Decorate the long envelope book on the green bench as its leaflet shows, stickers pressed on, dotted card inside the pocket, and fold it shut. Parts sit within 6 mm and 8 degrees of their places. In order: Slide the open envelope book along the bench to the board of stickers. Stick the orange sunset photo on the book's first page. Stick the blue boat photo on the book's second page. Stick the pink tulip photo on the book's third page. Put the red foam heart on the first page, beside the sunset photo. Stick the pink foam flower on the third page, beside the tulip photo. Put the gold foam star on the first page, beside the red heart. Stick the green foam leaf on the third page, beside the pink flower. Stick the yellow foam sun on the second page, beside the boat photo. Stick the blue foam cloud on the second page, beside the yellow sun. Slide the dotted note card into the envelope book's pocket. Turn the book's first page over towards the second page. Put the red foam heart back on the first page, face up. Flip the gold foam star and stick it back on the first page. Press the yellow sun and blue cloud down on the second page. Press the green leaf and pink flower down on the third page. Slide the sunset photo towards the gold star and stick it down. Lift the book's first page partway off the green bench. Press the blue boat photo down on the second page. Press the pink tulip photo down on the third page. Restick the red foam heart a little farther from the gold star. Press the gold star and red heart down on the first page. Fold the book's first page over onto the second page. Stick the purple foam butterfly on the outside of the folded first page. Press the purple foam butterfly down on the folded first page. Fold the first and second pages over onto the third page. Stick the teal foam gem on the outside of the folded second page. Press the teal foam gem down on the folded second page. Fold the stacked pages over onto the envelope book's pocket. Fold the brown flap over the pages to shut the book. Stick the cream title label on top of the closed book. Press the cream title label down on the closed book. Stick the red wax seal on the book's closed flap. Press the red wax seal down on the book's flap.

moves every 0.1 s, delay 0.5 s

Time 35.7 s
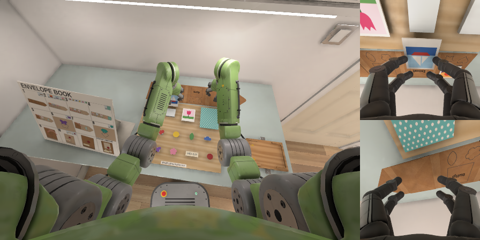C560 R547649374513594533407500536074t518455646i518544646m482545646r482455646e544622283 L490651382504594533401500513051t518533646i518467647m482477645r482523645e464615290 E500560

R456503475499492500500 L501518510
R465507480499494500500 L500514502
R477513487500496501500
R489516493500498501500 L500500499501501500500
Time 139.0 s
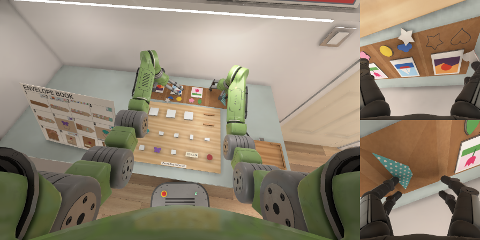C560 R560661393498589545411478540087t518449647i518551646m482551646r482449647e553625291 L479659397521595521411510543126t518602627i518398629m482398629r482602629e457608307 E500560

L507503498
L507504498t500500499
L507506498
L506506498
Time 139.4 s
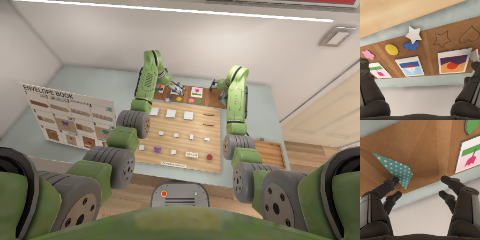C560 R559661393498589545411478540087t518449647i518551646m482551646r482449647e553625291 L482660396521596521411510543126t518601627i518398629m482398629r482602629e458608307 E500560

L505507498
L504507499
L502504499
hold
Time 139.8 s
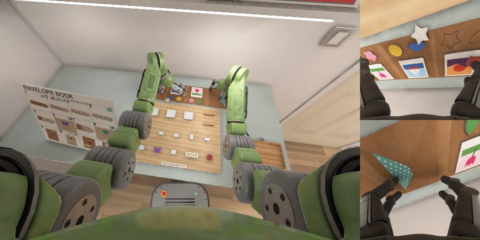C560 R559661393498589545411478540087t518449647i518551646m482551646r482449647e553625291 L485662395522595520411511543126t519601627i518398629m482398629r482602629e459608306 E500560

Rt501498500
hold
L500500499
L504499499
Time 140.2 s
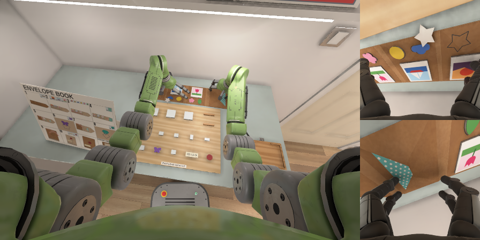C560 R559661393498589545411478540087t518449647i518551646m482551646r482449647e553625291 L488665395522595520411511543126t519600628i518398629m482398629r482602629e460609306 E500560

L508497498
L506491497
L501486496
L497482496
L496483497
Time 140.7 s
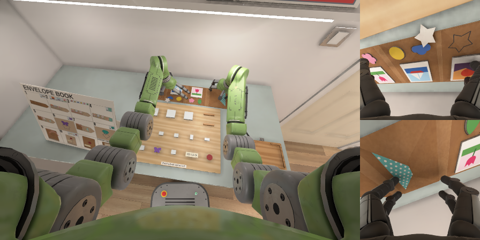C560 R559661393498589545411478540087t519449647i518551646m482551646r482449647e553625291 L488665395522595520411511543126t519600628i518398629m482398629r482602629e461609306 E500560

L497488499
L499495499
hold
hold
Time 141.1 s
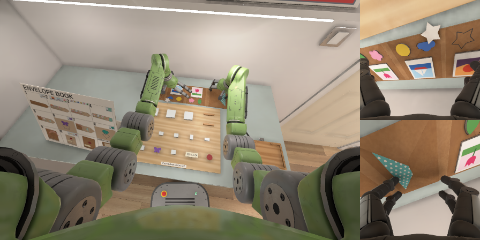C560 R559661393498589545411478540087t519449647i518551646m482551646r482449647e553625291 L490661394522595521411511544126t519600628i518398629m482398629r482602629e461609306 E500560

Lt500501500
Rt500497500 Lt500498503i500504503m500504503r500496503
Lt500489510i500513509m500513509r500488509
Lt500480516i500522515m500522515r500478515
